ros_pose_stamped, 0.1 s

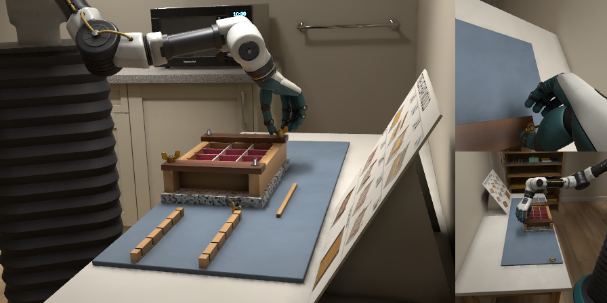R 492 -479 109, 0 0 -100, 90 43 0, 34, tips 10 22 124, 21 71 126, 4 71 125, -13 71 121, -27 73 109. Base. Camera 47 -1747 387, 24 94 -24, 97 -26 -4
pose: {position: {x: 0.4919, y: -0.4794, z: 0.1087}, orientation: {x: 0.533, y: 0.846, z: 0.000, w: 0.002}}
gripper: {position: 0.0344}
thumb: {thumb_x: 0.0100, thumb_y: 0.0216, thumb_z: 0.1241}
index: {index_x: 0.0212, index_y: 0.0710, index_z: 0.1257}
middle: {middle_x: 0.0036, middle_y: 0.0712, middle_z: 0.1255}
ring: {ring_x: -0.0128, ring_y: 0.0710, ring_z: 0.1214}
little: {little_x: -0.0272, little_y: 0.0732, little_z: 0.1094}
base: {forward: 0.0000, left: 0.0000, turn_left: 0.000}

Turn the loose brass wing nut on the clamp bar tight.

pose: {position: {x: 0.5127, y: -0.4661, z: 0.1086}, orientation: {x: 0.544, y: 0.839, z: 0.001, w: 0.001}}
gripper: {position: 0.0351}
thumb: {thumb_x: 0.0139, thumb_y: 0.0210, thumb_z: 0.1246}
index: {index_x: 0.0212, index_y: 0.0715, index_z: 0.1257}
middle: {middle_x: 0.0039, middle_y: 0.0708, middle_z: 0.1255}
ring: {ring_x: -0.0128, ring_y: 0.0706, ring_z: 0.1214}
little: {little_x: -0.0279, little_y: 0.0731, little_z: 0.1091}
